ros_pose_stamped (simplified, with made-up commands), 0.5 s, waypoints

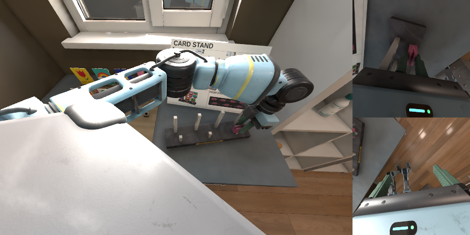R 375 -270 287, 1 1 -100, -1 -100 -1, 110. L 548 -9 72, -15 14 -98, -69 -72 0, 19. Base. Head 38 54. Camera 191 45 481, 46 36 -81, 61 -79 0
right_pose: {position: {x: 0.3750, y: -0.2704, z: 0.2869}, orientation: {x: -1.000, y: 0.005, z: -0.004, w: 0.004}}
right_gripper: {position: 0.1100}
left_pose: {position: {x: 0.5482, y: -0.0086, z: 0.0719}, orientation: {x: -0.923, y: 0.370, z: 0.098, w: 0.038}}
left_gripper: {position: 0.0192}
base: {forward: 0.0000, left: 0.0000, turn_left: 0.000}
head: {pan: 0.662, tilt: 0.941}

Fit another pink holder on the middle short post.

right_pose: {position: {x: 0.3750, y: -0.2704, z: 0.2868}, orientation: {x: -1.000, y: 0.005, z: -0.004, w: 0.004}}
left_pose: {position: {x: 0.5482, y: -0.0086, z: 0.0699}, orientation: {x: -0.923, y: 0.370, z: 0.098, w: 0.038}}
left_gripper: {position: 0.0362}
base: {forward: -0.0001, left: -0.0001, turn_left: 0.000}
